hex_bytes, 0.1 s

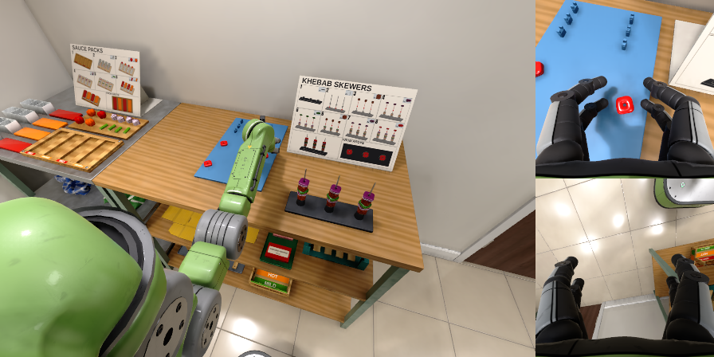R 545 728 5, 0 100 0, -88 0 48, 126, tips 18 -74 147, 18 74 147, -18 74 147, -18 -74 147. L -14 574 733, 5 71 70, 100 0 -8, 50, tips 18 33 147, 18 -33 147, -18 -33 146, -18 33 147. Base. Head 29 46. Camera 1488, 0 72 69, 100 0 0

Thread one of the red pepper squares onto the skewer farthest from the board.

8008008008008008000008008008008008008008008008008008008007F8800810800800800A0B8007DB8078008288098008327F88007D9801800800800800800
